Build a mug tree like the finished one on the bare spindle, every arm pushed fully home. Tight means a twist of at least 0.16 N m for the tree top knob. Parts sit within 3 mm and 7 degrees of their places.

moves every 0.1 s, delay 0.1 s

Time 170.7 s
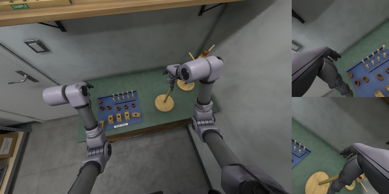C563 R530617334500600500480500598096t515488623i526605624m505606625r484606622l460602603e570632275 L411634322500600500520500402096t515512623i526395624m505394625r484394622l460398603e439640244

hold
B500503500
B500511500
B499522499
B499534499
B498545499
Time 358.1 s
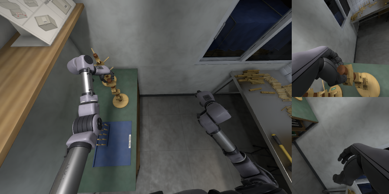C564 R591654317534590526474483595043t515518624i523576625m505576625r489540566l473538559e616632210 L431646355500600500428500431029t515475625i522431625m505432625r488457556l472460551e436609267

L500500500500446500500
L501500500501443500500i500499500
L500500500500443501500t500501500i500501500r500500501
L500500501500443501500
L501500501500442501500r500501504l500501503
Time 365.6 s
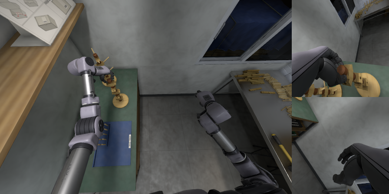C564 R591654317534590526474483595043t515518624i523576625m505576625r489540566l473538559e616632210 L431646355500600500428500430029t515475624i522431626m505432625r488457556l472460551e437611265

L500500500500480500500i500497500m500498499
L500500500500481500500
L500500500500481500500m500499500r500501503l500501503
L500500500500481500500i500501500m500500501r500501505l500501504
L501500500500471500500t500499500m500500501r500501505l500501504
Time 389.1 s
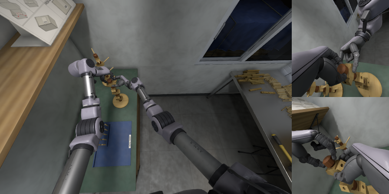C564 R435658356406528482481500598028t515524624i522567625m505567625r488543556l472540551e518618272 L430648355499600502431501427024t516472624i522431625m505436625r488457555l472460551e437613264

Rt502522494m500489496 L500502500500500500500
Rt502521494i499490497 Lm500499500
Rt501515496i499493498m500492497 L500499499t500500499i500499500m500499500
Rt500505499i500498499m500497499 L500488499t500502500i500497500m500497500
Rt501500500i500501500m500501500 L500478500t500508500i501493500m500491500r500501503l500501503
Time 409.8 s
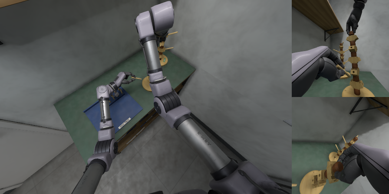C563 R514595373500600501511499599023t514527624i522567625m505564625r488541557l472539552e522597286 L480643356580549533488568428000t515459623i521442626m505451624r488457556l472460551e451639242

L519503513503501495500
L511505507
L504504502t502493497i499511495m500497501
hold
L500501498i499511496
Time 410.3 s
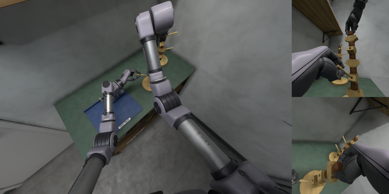C563 R514595373500600501511499599023t514527624i522567625m505564625r488542556l472540550e522597286 L488643362584543533491572431000t515460623i521442625m505451624r488457556l472460551e452632250

hold
hold
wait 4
L500501497
hold
hold
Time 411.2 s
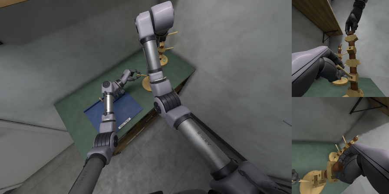C563 R514595373500600501511499599023t514527624i522567625m505564625r488542556l472540550e522597286 L488643361584543533491572431000t516460623i521442625m505450624r488457556l472460551e452632250

L499501499
Rt506529489m500486494r500501500
L500502499
L505506501501499497500
L509511503502499495500
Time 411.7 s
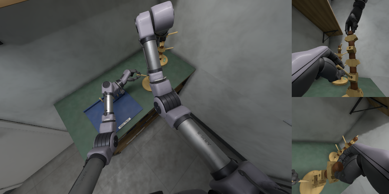C563 R514595373500600501511499599023t514527624i522567625m505564625r488543556l472540550e522596286 L488643361584543533491571431000t516460623i521442625m505450624r488457556l472460551e452632250

L510511504502499496500
L507507503
L505503502
hold
L501501500
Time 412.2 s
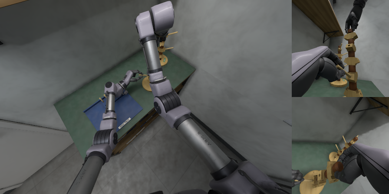C563 R514595373500600501511499599023t514527624i522567625m505564625r488543556l472540550e522597286 L492647364585538536495574432000t516460623i521442625m505450624r488457556l472460551e452629253

L500501500
L500501500500499500500
L500501499501498500500
L502503495504495499500
L503505492506492498500
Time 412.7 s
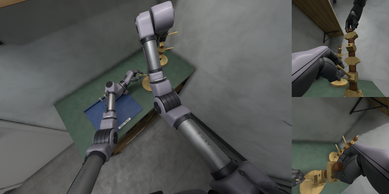C563 R514595373500600501511499599023t515527624i522567625m505564625r488543556l472540550e522597286 L492647364585538537496574433000t516460623i521442625m505450624r488457556l472460551e452629253

R499510497 L504507491505492498500t501491497m500499501
L503505494504493498500t501492498i499510496
L502503496
L501502497
hold
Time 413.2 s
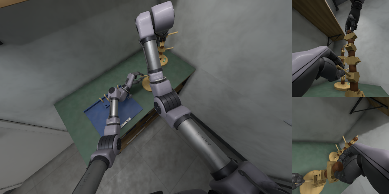C563 R514595373500600501511499599023t515527623i522567625m505564625r488543556l472540550e522597285 L494649362581532549506579439000t515460624i521442625m505450625r488457556l472460551e456635246

hold
hold
hold
L501501498
hold
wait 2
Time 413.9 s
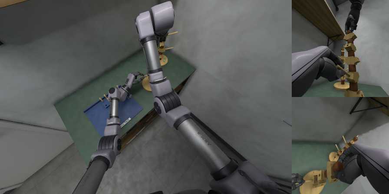C563 R514595373500600501511499599023t515527623i522567625m505564625r488543556l472540550e522597285 L494649362581532549506579439000t515460624i521442625m505450625r488457556l472460551e456635246

L502502499
L504503500
L505503501
L504503501
L503503500t502491497
L502503499t502489496i499511496m500501500
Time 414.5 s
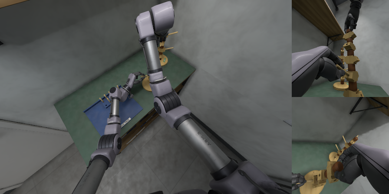C563 R514595373500600501511499599023t515527623i522567625m505564625r488543556l472540550e522597285 L496649363581532549506579439000t515460624i521443625m505450625r488457556l472460551e456634248

hold
L501501498t502488495m500501499
Lt501488495i499512495m500501499
Li499513495
Lt501494498i499510497m500499501
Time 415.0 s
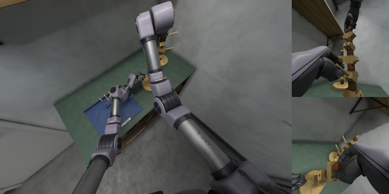C563 R514595373500600501511499599023t515527623i522567625m505564625r488543556l472540550e522597285 L496649363581532549506579439000t516459623i521442625m505450625r488457556l472460551e456634248

Lt501493498
Li499511496
Lt501491497m500500499
Lt501489496i499512495m500501499
L499501498501500500500t501488495i499512495
R499511497 L497500496501499499500
L497500496
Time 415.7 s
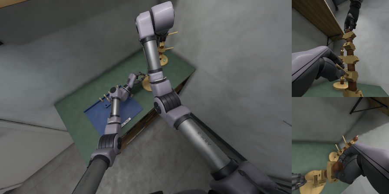C563 R514595373500600501511499599023t515527623i522567625m505564625r488543556l472540550e522597285 L496649363581532549506579439000t516459623i521443625m505450624r488457556l472460551e456633248

R499512497 L500501498
L502502500
R499513497t503529490m500485494 L502503500
L502504499
L501503498
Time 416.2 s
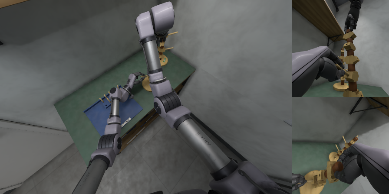C563 R514595373500600502511498599023t515527623i522567625m505564625r488543556l472540550e522597285 L496650363581531550507579440000t515459623i521443625m505450624r488457556l472460551e456634248

L501503497
L502502496
hold
L502501498
hold
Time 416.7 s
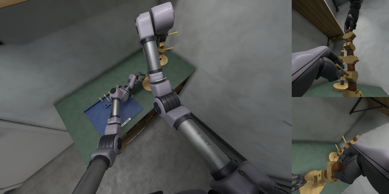C563 R514596373500600502511498599023t513527624i522567625m505564625r488543556l472540550e522597285 L496650363581531550507580440000t515459623i521443625m505450624r488457556l472460551e456634247

hold
L501502498
hold
hold
L498500497t501494498i499507497m500500501
L495499496t499500500i500501500m500501500
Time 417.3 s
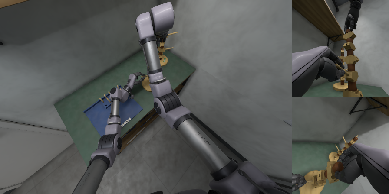C563 R514596373500600502511498599023t513527624i522567625m505564625r488543556l472540550e522597285 L496650363581531550507580440000t515459623i521443625m505450624r488457556l472460551e456634248

L495499496t500501500i500499500m500499500
L494499496
L487495491t500501499i500500499m500498499
L479491486499500501500t500501500i500500499m500498500
L472490485497501506500t500505500i500496500m500494500
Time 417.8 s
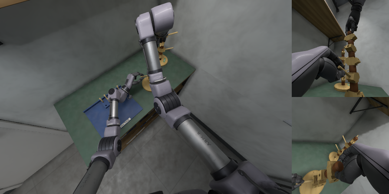C563 R514596373500600501511499599022t513527623i522567625m505563625r488543556l472540550e522597285 L492648361581531550507579440002t515461623i522440625m505449624r488457556l472460551e456636245

L469492487494501512500t500510501i501492500m500485500r500502504l500501504
L467495491491500516500t500509501m500486500r500503506l501503505
L469498494489498516500i500497500m500491501r500503507l501502506
L472500496489497516500i500501500r500501506l500501505
L474502496489497517500r500500504
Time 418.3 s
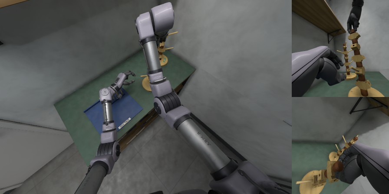C563 R514596373500600501511499599022t513527623i522567625m505563625r488543556l472540550e522597285 L476645356571554545491570430022t515471624i522433625m505434625r489460563l473462556e454640239

L475504497488497517500l500500502
L476505497488497517500r500500501
L477505497489497517500
L477505497489497517500
L477506497488497517500
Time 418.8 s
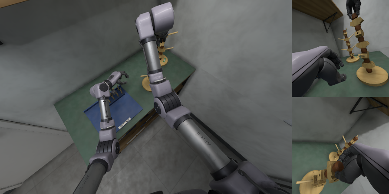C563 R514596373500600501511499599022t513527623i522567625m505563625r488543556l472540550e522597285 L463648355549580535477550417022t515471624i522434625m505434625r489460566l473462559e453638242

L478506497488497518500
L478507497489497518500
L476508496489497517500
L474509495488497517500
L474508496489497517500
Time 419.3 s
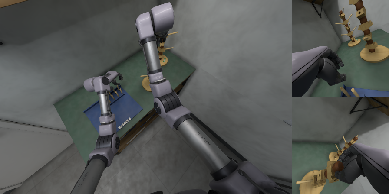C563 R514596373500600502511498599022t513528623i522567625m505563625r488543556l472540550e522597285 L450652354521596519470525408022t515471624i522434625m505434625r489460566l473462559e454633248

L480506496491498514500
L484504496493498510500
L491502497496499505500
hold
L500502497500500501500
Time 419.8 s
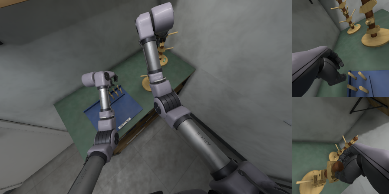C563 R514596373500600501511499599022t513527623i522567625m505563625r488543556l472540550e522597285 L441654353503600507470508405022t515471624i522434625m505434625r489460566l473462559e453629253

hold
L500501498
hold
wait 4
L499502498
hold
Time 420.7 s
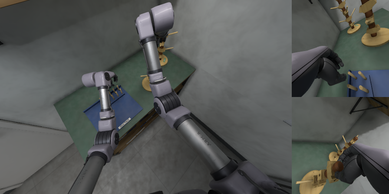C563 R514596373500600501511499599022t513527623i522567625m505563625r488543556l472540550e522597285 L441654353502600508470508405022t515471624i522434625m505434625r489460566l473462559e454629253

hold
hold
L502511497
L504522497499500500500
L505530497
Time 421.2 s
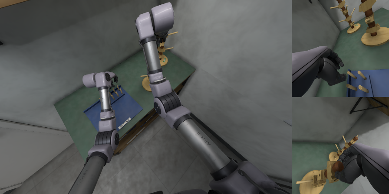C563 R514596373500600501511499599022t513527623i522567625m505563625r488543556l472540550e522597285 L442656352502600507470508405022t515471624i522434625m505434625r489460566l473462559e454630252

L504530499t500499500i500501500m500502500
L503529499t500496500i500504500m500505500
L501524499m500505500
L500515498t500496500i500504500m500506500
Lt500496500i500505500m500506500
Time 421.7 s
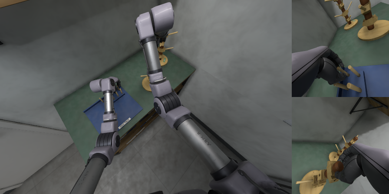C563 R514596373500600501511499599022t513527623i522567625m505563625r488543556l472540550e522597285 L443670353502600507470507405015t515468624i522438625m505439626r489460566l473462559e455632250

Lt500496500m500506500
Lt500496500i500505500m500506500
Lt500496500i500505500m500506500
Lt500496500i500505500
Lt500499500i500501500m500501499
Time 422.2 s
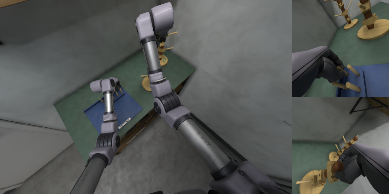C563 R514596373500600501511499599022t513527623i522567625m505563625r488543556l472540550e522597285 L443670352502600507470507405004t515464625i521443626m505447626r489460566l473462559e455632250

Lt501492497i500503498m500503497r500500499
Lt502486494i500506497m500506496r500500497l500500497
L499496498t502483493i499508496m500507496
L499487499i499510496r500500497
L499478499t501487495i499511496m500503499r500500497l500500498
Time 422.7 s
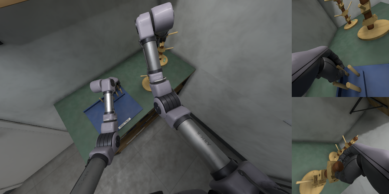C563 R514596373500600501511499599022t513528623i522567625m505563625r488543556l472540550e522597285 L443670352502600507470507405000t515460623i521443625m505451623r489460563l473462557e455632250

L500473498t501490497m500499501l500500498
L502473498501502497500t501493498i499510497m500498502r500500497l500500498
L505473500504504492500r500499497l500499498
L508473500507506489500t502491497l500499498
L511471500509507487500t502490496i499510496m500499500r500499498l500499498
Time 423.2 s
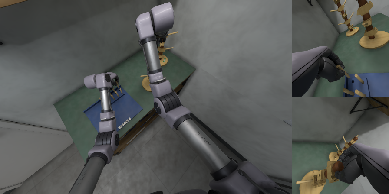C563 R514596373500600501511499599022t513527623i522567625m505563625r488543556l472540550e522597285 L445655353510599511467513406000t515460623i521443626m505452624r488459559l473462554e454630251

L514472500510508486500t502488496i499511496r500499498l500499498
L516472500510509485500t502487495i499512495m500501500
L518473501510509485500r500499499l500499499
L520473502509508485500t502487495i499513495r500499499l500499499
L521473502509508485500
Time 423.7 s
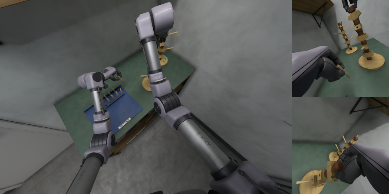C563 R514596373500600501511499599022t513527623i522567625m505563625r488543556l472540550e522597285 L454640355536590524461538416000t515460623i521443625m505452624r488458556l472460551e449631251

L521475502510507485500
Rt506529489m500486494 L521476502510507485500
L524476503510508485500
L526475503510509485500
L529474503510509485500
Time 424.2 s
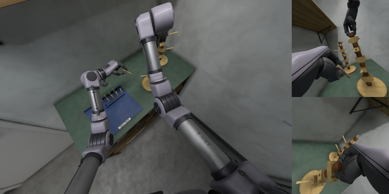C563 R514596373500600501511499599022t513528623i522567625m505563625r488543556l472540550e522597285 L466627357558575531463559429000t515460623i521443626m505452624r488457556l472460551e446630251

L530473503510508486500
L530472504509507486500
L527475504508506487500i499514494m500499500
L524484504506505490500
L517493503503503494500
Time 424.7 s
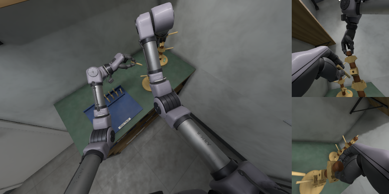C563 R514596373500600501511499599022t514528623i522567625m505563625r488543556l472540550e522597285 L483611360580551532472579446000t515460623i521443625m505452624r488457556l472460551e449627255

L512500503
L506503501
L503503500
hold
hold
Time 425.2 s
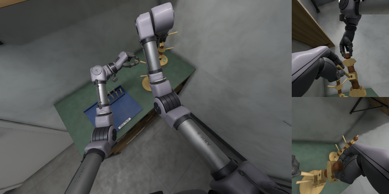C563 R514596373500600501511499599022t514528623i522567625m505563625r488543556l472540550e522597285 L488610361582547532474581448000t515460623i521443625m505452623r488457556l472460551e451625257

Lt503487495m500499501
hold
hold
Lt502489496i499513495m500497502
Lt502492498i499512496
hold
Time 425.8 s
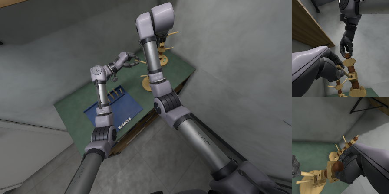C563 R514596373500600501511499599022t514528623i522567625m505563625r488543556l472540550e522597285 L487610361582547532474581448000t515460623i521443625m505452624r488457556l472460551e451625257

Lt502492497
L502504500501501497500t502491497
L506509503502502492500
L508510504502502490500
L508508504
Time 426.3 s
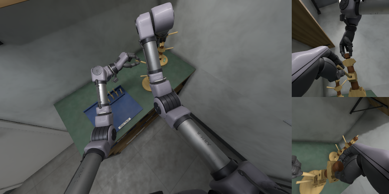C563 R514596373500600501511499599022t514528623i522567625m505563625r488543556l472540550e522597285 L489612362585543531477583449000t515460624i521443626m505451624r488457556l472460551e451624257

Rt505528490 L506505502
L504503501
L501501500
L500500500
L500501500
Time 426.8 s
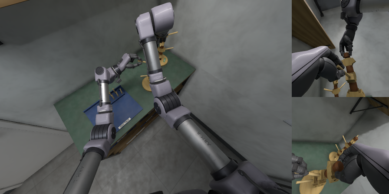C563 R514596373500600501511499599022t514528623i522567625m505563625r488543556l472540550e522597285 L492613364587538531481585450000t515460624i521443626m505451624r488457556l472460551e451622259

L500501500501499500500
L501503497503497498500
L502506493505494496500
L503508491506493496500
L503507493505494496500
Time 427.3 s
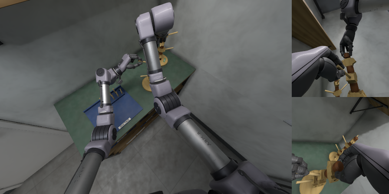C563 R514596373500600501511499599022t514528623i522567625m505563625r488543556l472540550e522597285 L492614364587534536485587453000t515460624i521443626m505451625r488457556l472460551e452625256

L502505496504496497500
hold
hold
L500501498
hold
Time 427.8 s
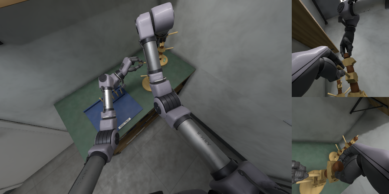C563 R514596373500600501511499599022t514528623i522567625m505563625r488543556l472540550e522597285 L493615363586528543492590457000t515460624i521443626m505451624r488457556l472460551e454629253

hold
L502502499
L503503500
L504503501
L504503501
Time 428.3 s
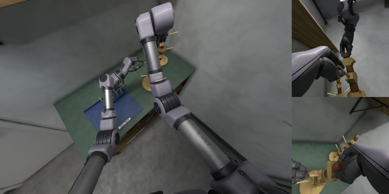C563 R514596373500600501511499599022t514528623i522567625m505563625r488543556l472540550e522597285 L494616363586529543492590457000t515460624i521443626m505451625r488457556l472460551e454629253

L504503501t502489496i499513495m500499501
L503504500t502487495i499514494
L503503499m500501500
L503503498i499513494
Li499513495
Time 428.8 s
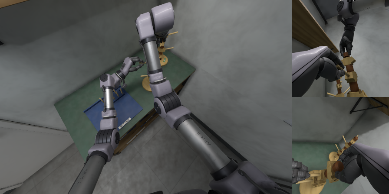C563 R514596373500600501511499599022t514528623i522567625m505563625r488543556l472540550e522597285 L494616363586528543492590457000t515459623i521443626m505451625r488457556l472460551e454628253

L503502500
L503502500
Li499515494
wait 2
L501501498t501494498i499508498m500500499
L499501498t500499500i500500501m500500501
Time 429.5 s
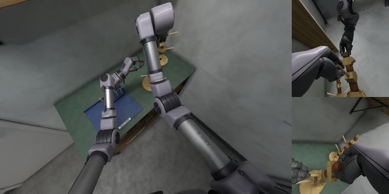C563 R514596373500600501511499599022t514528623i522567625m505563625r488543556l472540550e522597285 L494616363586528543492590457000t515459623i521443625m505451625r488457556l472460551e455628253

L499501498t500501500i500499500m500499500
R498509498 L498499497m500499500
R498504499 L490495493t500501500i500500499
R499499500 L480492489500500501500t500501500i500500499m500498500
R499494501 L472494487497499504500t500505500i500496499m500494500r500500501
